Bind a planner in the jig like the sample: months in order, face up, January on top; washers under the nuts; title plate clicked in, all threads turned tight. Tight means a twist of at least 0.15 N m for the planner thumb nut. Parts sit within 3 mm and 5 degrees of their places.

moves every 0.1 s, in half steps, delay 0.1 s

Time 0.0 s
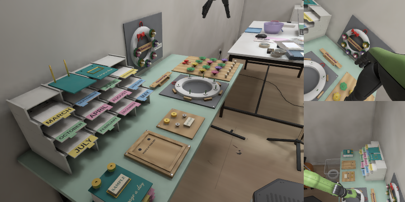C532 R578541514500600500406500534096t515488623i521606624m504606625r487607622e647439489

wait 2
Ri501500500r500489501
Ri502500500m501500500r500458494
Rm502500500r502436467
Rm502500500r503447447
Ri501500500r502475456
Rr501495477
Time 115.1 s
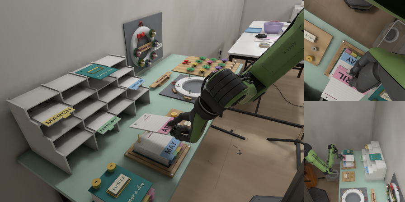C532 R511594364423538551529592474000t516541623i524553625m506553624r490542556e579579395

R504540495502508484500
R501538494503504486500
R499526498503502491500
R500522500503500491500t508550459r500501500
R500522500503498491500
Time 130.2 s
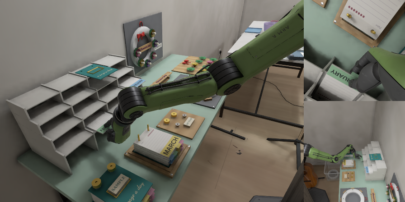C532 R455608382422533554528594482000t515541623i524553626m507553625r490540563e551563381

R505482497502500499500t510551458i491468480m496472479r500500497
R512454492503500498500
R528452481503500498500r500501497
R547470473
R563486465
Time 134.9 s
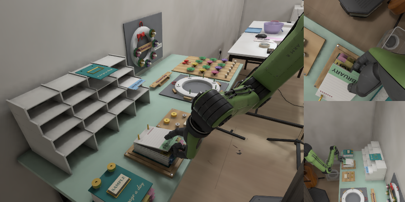C532 R511608361428548551540588474016t515531624i524563625m506563625r490540565e581582389

R537508480496498493500
R538504477494498494500
R528476484494494502500
R519448492495488511500
R502440503498486516500
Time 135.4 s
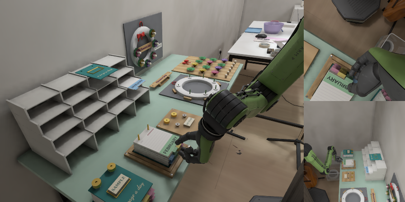C532 R518606356427550545542586472016t515531624i524563625m506563625r490540566e586584388

R488448511501490516500
R487468509
hold
hold
hold
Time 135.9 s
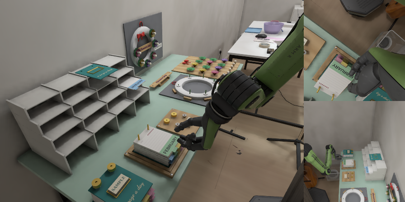C532 R517596357420544541536590474016t515531624i524563625m506563625r490540566e584583391

hold
hold
hold
R498502501
hold
R500500500500498500500
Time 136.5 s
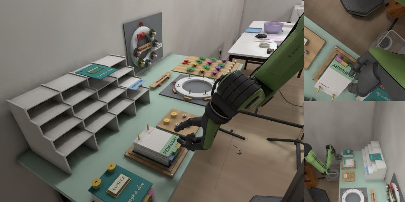C532 R516597358420544541536590474016t515531624i524563625m506563625r490540566e584583392

hold
hold
B500500497
B500500487
B500500472
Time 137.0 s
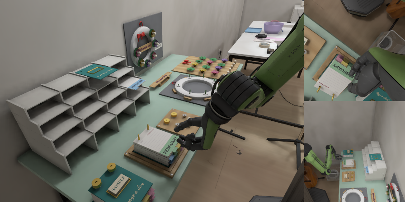C532 R517597358420544541536590474016t515531624i524563625m506563625r490540566e584583393

R501500502 B500500457
R501500504 B500500446
R502500503500502500500 B500500437
B500500431
R500500500 B500500429
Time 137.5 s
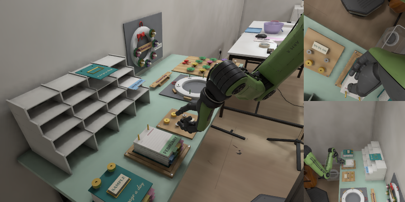C532 R521597385430544556530590468016t515531624i524563625m506563625r490540566e595583407

B500500429
B500500432
B500500439
B500500449
B500500460
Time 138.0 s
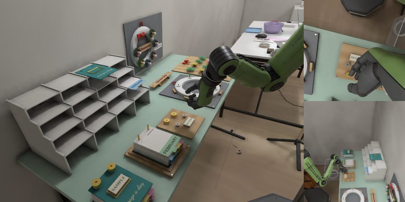C532 R534597417446544572521590461016t515531624i524563625m506563625r490540566e611583419

R499498498 B500500473
B500500488
R498500497500498500500
hold
hold
